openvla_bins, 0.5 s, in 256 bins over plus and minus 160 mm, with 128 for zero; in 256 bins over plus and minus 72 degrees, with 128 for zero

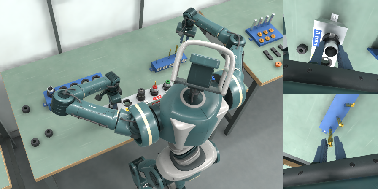R 251 -315 1884, -5 57 82, -95 -29 14, 18. L -150 50 1646, -6 57 82, -45 -75 49, 31. Base. Camera 2307, 6 -57 -82

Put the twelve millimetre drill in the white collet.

128 129 129 128 128 128 1 129 130 130 128 128 128 96 128 128 128
